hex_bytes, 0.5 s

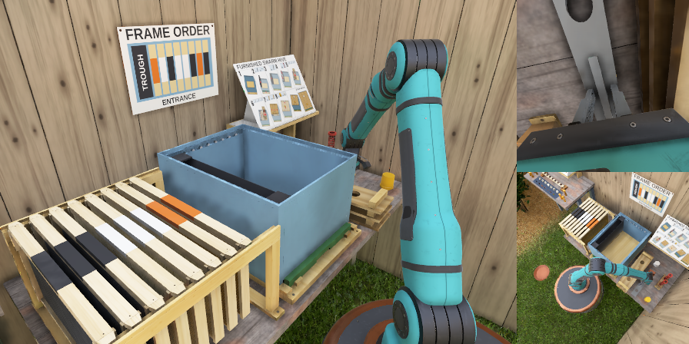R 377 690 1264, 0 100 0, -63 0 -77, 30. Base. Camera 716, -1 44 90, 100 1 0

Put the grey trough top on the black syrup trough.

7FA8057AF81780F801EF3800800800
